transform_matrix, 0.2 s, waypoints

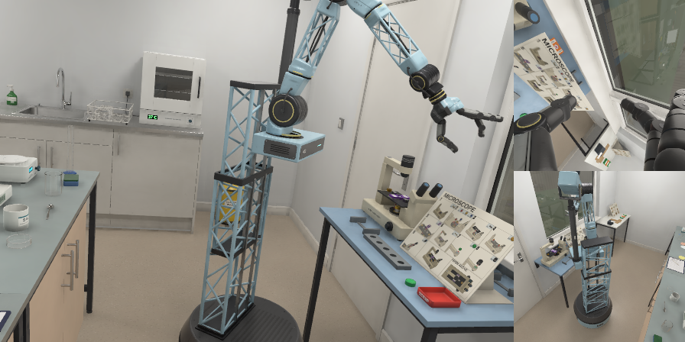R 744 78 505, 69 11 -72, 71 8 70, 79, tips 0 -53 176, 30 124 158, 0 49 178, -30 124 158. Base. Camera 669 -1648 683, -38 89 -25, 90 43 13
matrix: -0.135 0.712 0.689 0.744 0.991 0.077 0.114 0.078 0.028 0.698 -0.716 0.505; gripper: 0.079; thumb: 0.000 -0.053 0.176; index: 0.030 0.124 0.158; middle: 0.000 0.049 0.178; ring: -0.030 0.124 0.158
base: 0.000 0.000 0.000

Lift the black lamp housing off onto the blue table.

matrix: -0.554 0.602 0.575 0.719 0.816 0.529 0.233 0.177 -0.164 0.598 -0.784 0.475; thumb: 0.000 -0.052 0.176; index: 0.030 0.125 0.157; middle: 0.000 0.050 0.178; ring: -0.030 0.125 0.157
base: 0.000 0.000 0.001
